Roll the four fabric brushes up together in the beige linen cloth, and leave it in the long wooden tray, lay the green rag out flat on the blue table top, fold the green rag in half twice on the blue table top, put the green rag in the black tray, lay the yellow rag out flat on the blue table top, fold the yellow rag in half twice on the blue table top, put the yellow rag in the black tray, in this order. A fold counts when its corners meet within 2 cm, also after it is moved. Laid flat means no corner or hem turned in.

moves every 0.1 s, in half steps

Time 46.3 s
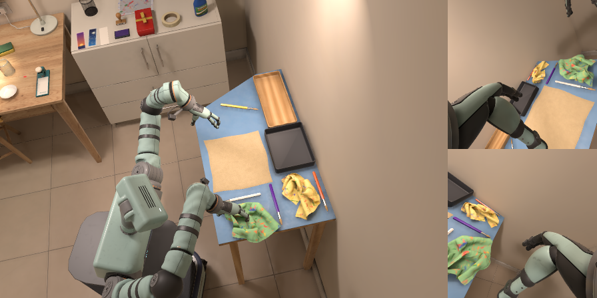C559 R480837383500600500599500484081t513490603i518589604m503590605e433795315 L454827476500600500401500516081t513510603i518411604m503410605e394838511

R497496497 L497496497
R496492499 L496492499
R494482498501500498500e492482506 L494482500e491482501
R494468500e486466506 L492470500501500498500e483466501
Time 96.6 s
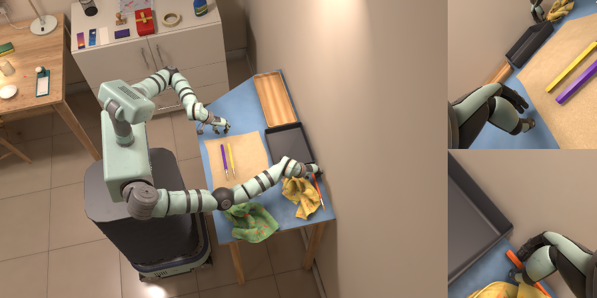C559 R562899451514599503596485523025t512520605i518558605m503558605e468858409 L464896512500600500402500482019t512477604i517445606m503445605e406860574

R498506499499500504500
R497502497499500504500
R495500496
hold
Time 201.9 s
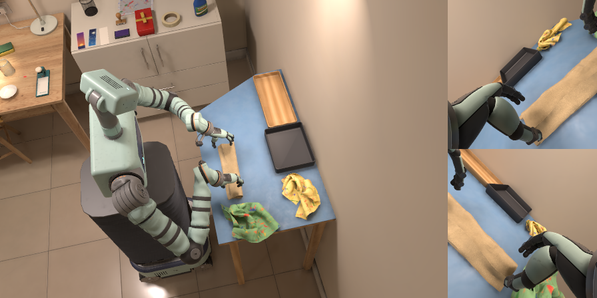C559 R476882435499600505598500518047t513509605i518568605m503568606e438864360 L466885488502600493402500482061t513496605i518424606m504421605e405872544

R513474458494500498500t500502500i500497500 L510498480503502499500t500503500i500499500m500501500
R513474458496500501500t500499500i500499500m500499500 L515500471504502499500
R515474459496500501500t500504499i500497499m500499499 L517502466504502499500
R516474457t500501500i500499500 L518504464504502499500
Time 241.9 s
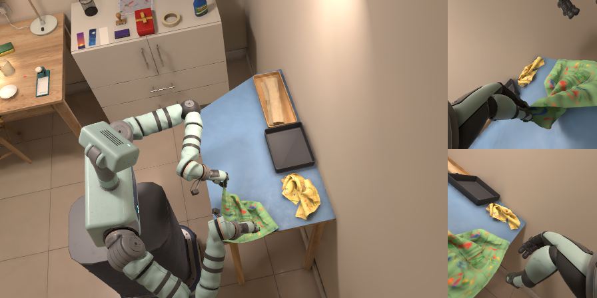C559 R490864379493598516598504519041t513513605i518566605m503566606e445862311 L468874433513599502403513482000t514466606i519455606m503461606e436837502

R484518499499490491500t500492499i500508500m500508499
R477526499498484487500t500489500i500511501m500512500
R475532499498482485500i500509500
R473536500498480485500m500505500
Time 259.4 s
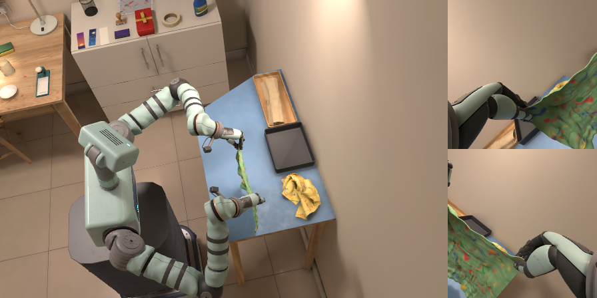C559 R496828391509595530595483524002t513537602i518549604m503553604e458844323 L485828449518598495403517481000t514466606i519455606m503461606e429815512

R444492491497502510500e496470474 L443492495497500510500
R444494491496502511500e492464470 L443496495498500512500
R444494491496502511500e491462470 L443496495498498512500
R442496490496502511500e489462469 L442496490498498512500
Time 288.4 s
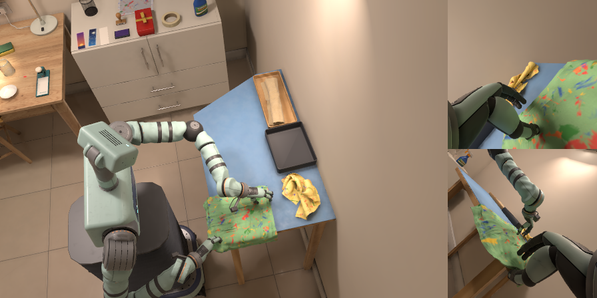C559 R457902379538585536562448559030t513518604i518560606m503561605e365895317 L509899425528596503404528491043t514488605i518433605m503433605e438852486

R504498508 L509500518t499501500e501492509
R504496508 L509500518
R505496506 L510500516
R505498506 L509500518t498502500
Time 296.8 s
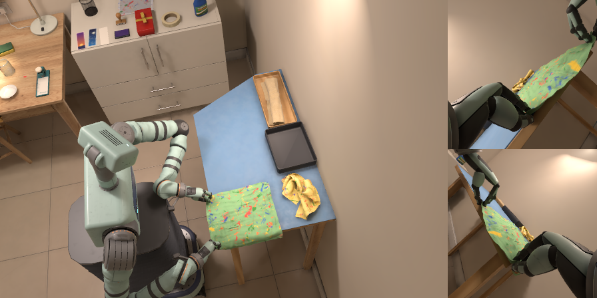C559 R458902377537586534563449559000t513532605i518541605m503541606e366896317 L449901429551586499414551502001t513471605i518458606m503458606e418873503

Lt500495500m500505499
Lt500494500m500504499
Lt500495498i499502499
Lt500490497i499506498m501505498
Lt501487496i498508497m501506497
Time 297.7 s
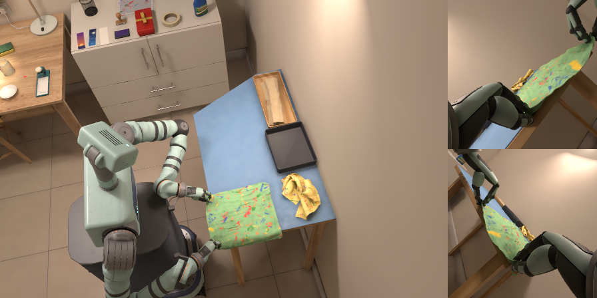C559 R459901378535587534564451559000t513532605i518541605m503541606e367896317 L450901429549587499413549502000t513471605i519459605m503460606e418872504

R519482506493500510500 L520482504500496513500e516480503
R525476508491502514500 L525478506501496517500t501486496i498508497
R529472507492504518500 L528474505500496519500
R533470508492506518500 L530470505498496518500
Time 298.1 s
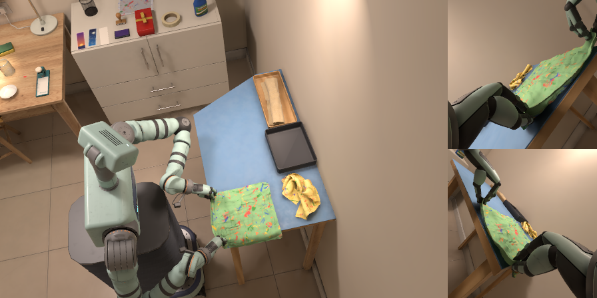C559 R464897379527592529569461561000t513532605i518541605m503541606e382898317 L455897430539592501408539500000t513471605i518459605m503460606e421868504

R533466508492506518500 L530468505499496516500
R532464510494508519500 L529468507500496515500e519470500
R532464510497510518500 L527468506500496515500e520468502
R533464508497512518500 L527468508500494515500
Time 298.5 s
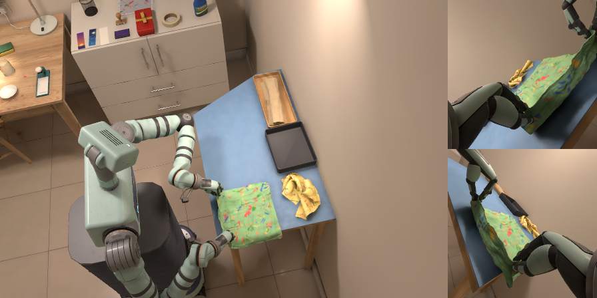C559 R472890381513597523579476557000t513532605i518541605m503541606e403896317 L462890431525597501403525496000t513471605i518459605m503460606e425862504

R533466508497512518500 L529470509500494515500
R532472510497512516500e574476513 L531472510500494515500
R529478509497514516500e562478515 L531476510500494515500
R527482508497514516500e555478513 L533478508497494516500
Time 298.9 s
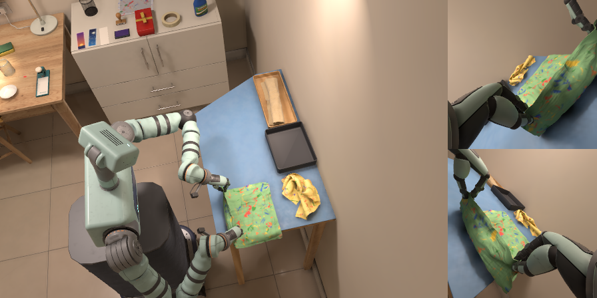C559 R479885383502598519586488549000t513532605i518541605m503541606e419891319 L469885433513599502401513491000t513471605i518459605m503460606e429856504

R527484506498514514500 L537480509497492518500
R527486506500516515500 L537482509498492518500
R527488508500516515500 L537484509498492518500
R527488508498516514500 L537488509497492518500
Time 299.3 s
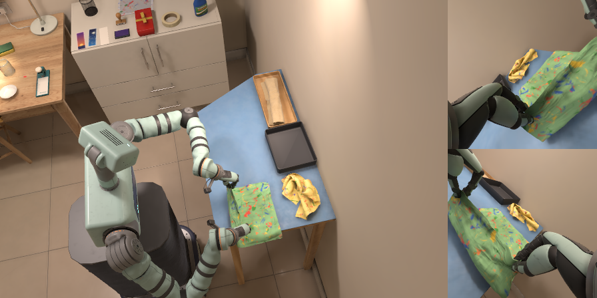C559 R485883384494598519592498540000t513532605i518541605m503541606e430886321 L476883435500600500401500486000t513471605i518459605m503460606e432851502

R527490506498516514500 L539492510497494516500
R529494507496516513500 L539496510497494516500
R531498510496516513500 L536500511497494516500
R531500508496516513500 L537506509495494515500
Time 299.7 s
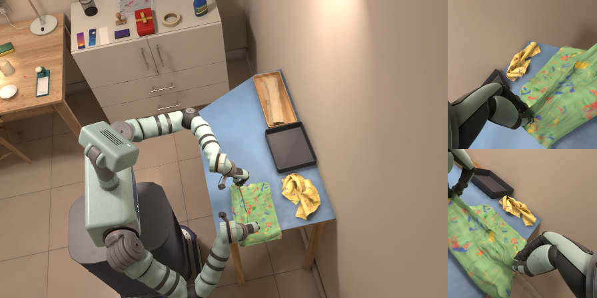C559 R493882386484597517596511527000t513532605i518541605m503541606e438880324 L486883437485599497403485480000t513471605i518459605m503460606e434848500

R533502508494516513500e529484528 L539508510496494513500
R533504508494516513500 L537510509498496514500
R534508511494514513500 L534512511498496512500
R535510509495514511500 L533512508497494510500
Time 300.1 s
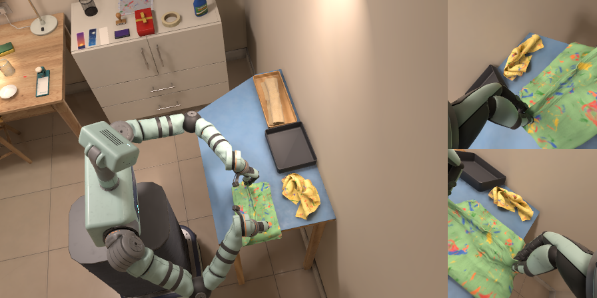C559 R501884388475596515596523515000t513532605i518541605m503541606e445875329 L494886439475597494406474477000t513471605i518459605m503460606e436848495

R537512508495514511500 L533514508497494510500
R539516508495514511500 L531516508498496508500
R537522509493512510500 L527518508498496506500
R533524508493510508500 L523518507498496506500
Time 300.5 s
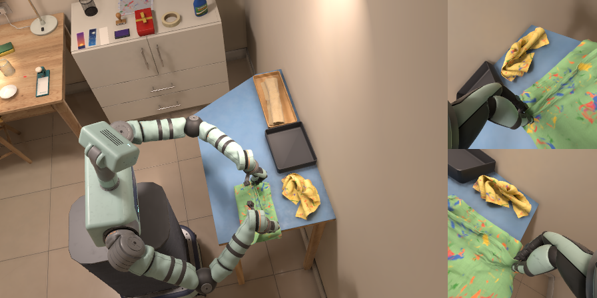C559 R510889389468594513595532504000t513532605i518541605m503541606e450871336 L501890441468594491409467474000t513471605i518459605m503460606e438848489

R529520509494508506500 L519516506499496504500
R524516505494506505500 L514512502499498502500
R511510504497504503500 L508506502
hold
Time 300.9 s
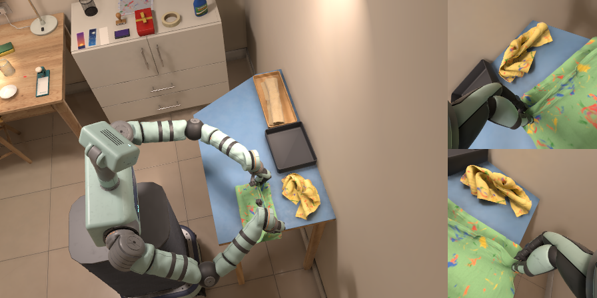C559 R514893390464593511593536499000t513532605i518541605m503541606e453869341 L505893441466594490410465474000t513471605i518459605m503460606e439849486

L497498501498498499500
R498496499
L496496501500500500500
hold
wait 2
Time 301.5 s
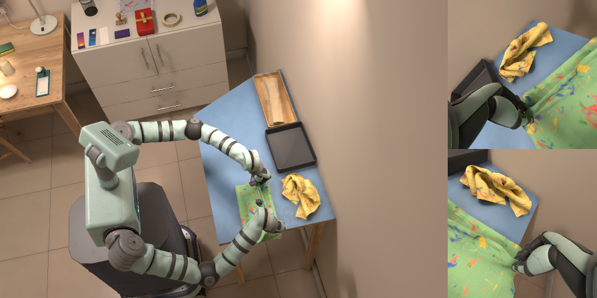C559 R514893390465593511593535499000t513532605i518541605m503541606e453869341 L504893441466594490410465473000t513471605i518459605m503460606e439849486

hold
L496496499
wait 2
L497496501
R501500503 L501500503499500502500
R505506504499500502500 L505502506
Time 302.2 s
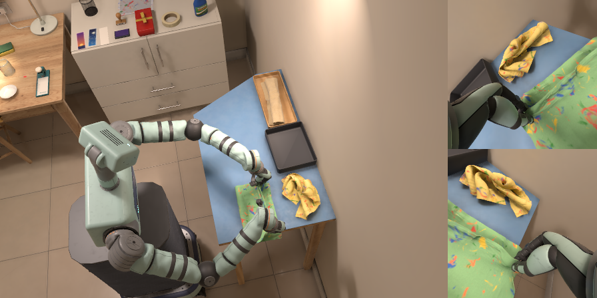C559 R515894390465593511593536499000t513532605i518541605m503541606e453869341 L505893441466593490411464473000t513471605i518459605m503460606e439849485

R509510505499502504500 L510506507499498502500
R511512505499502504500 L512510508499498504500
R513514506499500504500 L514510509499498504500
R513514506499500504500 L514508509499498504500
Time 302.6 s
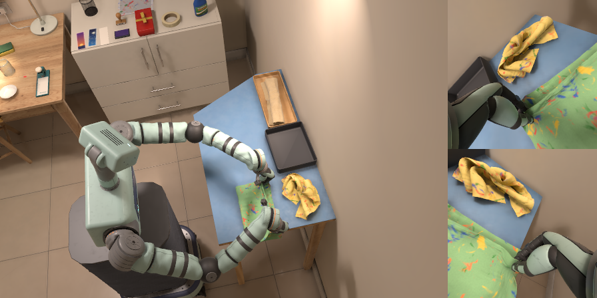C559 R518897392461592511592539498000t513532605i518541605m503541606e454867345 L508896443463592488412461472000t513471605i518459605m503460606e440848482

R509510505 L508506507
R505504504499502502500 L503504505
R501500503 L499500504500500500500
L497498501
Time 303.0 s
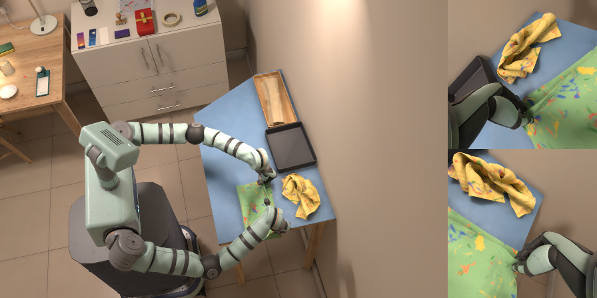C559 R519899392460591511591541497000t513532605i518541605m503541606e455866347 L510897444462592488413460472000t513471605i518459605m503460606e440848480

hold
hold
R499496502 L502494501
R501494503 L506492502
R501494503 L508492502
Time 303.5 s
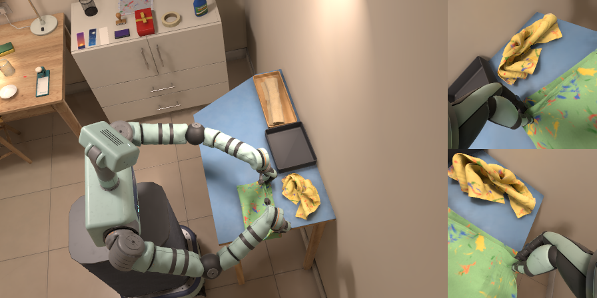C559 R520899392460591511591541497000t513532605i518541605m503541606e456866347 L511897444462592488413460472000t513471605i518459605m503460606e441847479

R501494503 L508492502
R500494500
hold
hold
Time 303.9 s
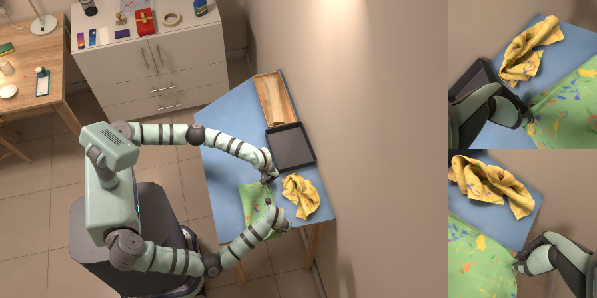C559 R521898393460591511591540497000t513532605i518541605m503541606e456865348 L512896444462592488413460472000t513471605i518459605m503460606e441846477

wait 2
R497496501 L497494501t501487496
R497494501t501508497i499498499m500499498 L497492501t501491497i499503499m501500499
R496492501t500498499i500508501m500509500 L496492501t500500499i500490502m500490500
R496492499t500491499i500515501m500514499 L496492501t500506499i500486500m500484500
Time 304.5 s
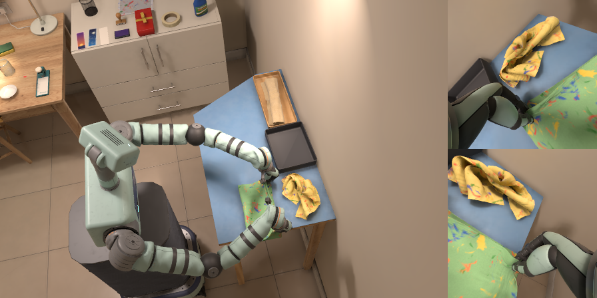C559 R521898393460591511591540497000t513532605i518543605m503542606e456865348 L512896444462592488413460472000t513470605i518458606m503458606e441846478

R498492499t500489500i500515500m500515500 L496492501t500508499i500485500m500484500
R497492501t500491500m500509499 L496492501t500507500i500488499m500491499
R496492501t500496500i500504500 Li500495499
R496492501 L496492501
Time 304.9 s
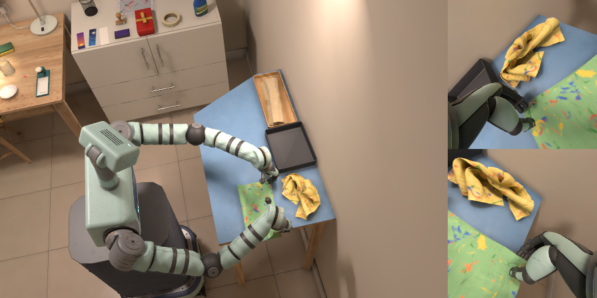C559 R521897393460591511591541497021t513523604i518557605m503556605e456864348 L512895444462592488413460472021t513477604i518443606m503444605e441846478

R498494499i500499500
hold
hold
hold
R498480499t500494500i500506500m500506500 L497486501t500506500i500494500m500494500
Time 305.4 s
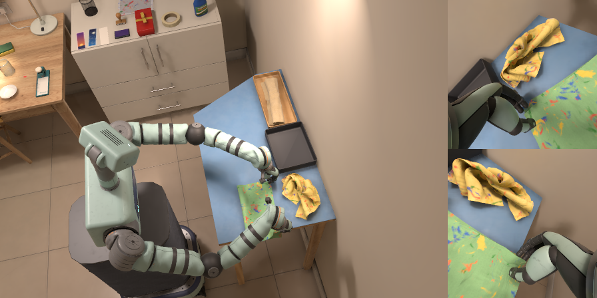C559 R521897393460591511591541497022t513522604i518556605m503556605e456864348 L512895444462592488413460472021t513478605i518444605m503444605e441845478

R500462500t500491500i500509500m500509500 L499474502t500509500i500491500m500491500
R503456499 L497466501
R501458496498498499500 L496462501
R497462495499496497500 L496464499
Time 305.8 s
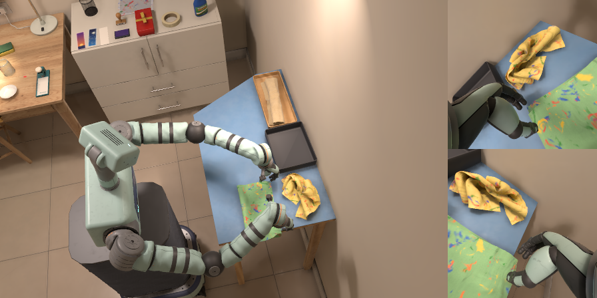C559 R522890392460591510591540497037t513514604i518564605m503564605e458861348 L513889444462592488413460472037t513485605i518436605m503436605e442843478

R498464493499494496500 L494466498500502500500
R497468491500490494500 L489466496501506498500
R495470488500486494500 L483468495501508496500
R492474487499480491500 L479472493502512494500
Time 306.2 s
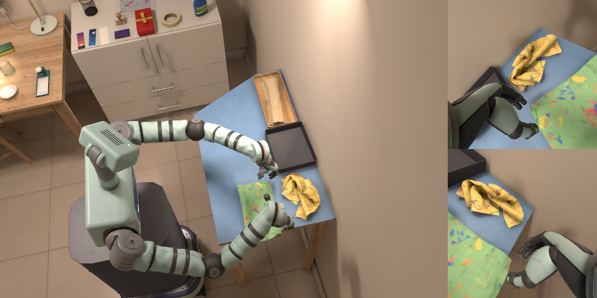C559 R522882390463593507593536504039t513513604i518565605m503565605e459859346 L511882444463592490411462475039t513487605i518435605m503435605e442841481

R490476484499478489500 L476472488502514494500
R491478482500476487500 L471474487500516494500
R490480480500472485500 L469478486500520492500
R488486479501472484500 L469482486500520492500
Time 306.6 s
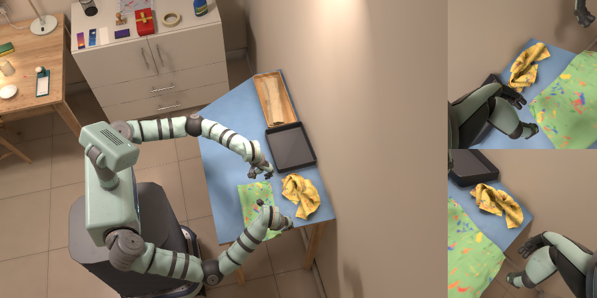C559 R520878386472596500594527522039t513513604i518565605m503565605e457861340 L506877441468595495406468487039t513487605i518435605m503435605e441842487

R487490481502472486500 L469484486500518492500
R488492484504476489500 L473488487500516494500
R489496488503482490500e488518490 L478492491501512496500
L487496496501506498500
